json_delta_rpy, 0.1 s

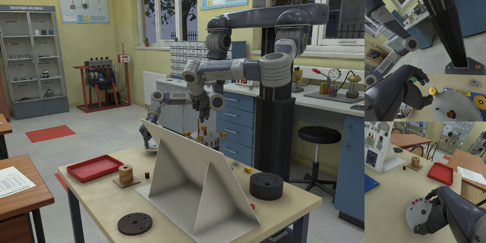R 473 -225 866, -7 38 -92, 98 18 0, 54, tips 15 1 125, 16 93 126, 7 45 63, -10 43 56, -22 41 51. L 363 8 1019, 1 0 -100, 79 61 0, 33, tips 15 -23 124, 24 -71 125, 6 -71 125, -10 -41 66, -21 -39 60. Base. Camera 1138 953 1360, -55 -79 -28, -81 58 -3

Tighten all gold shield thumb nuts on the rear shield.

{"right": {"position": {"x": -0.2, "y": -0.3, "z": 0.0}, "grip": 0.40}, "left": {"position": {"x": 4.5, "y": 0.9, "z": 14.6}, "rotation": {"roll": 0.0, "pitch": 0.0, "yaw": 3.3}}}
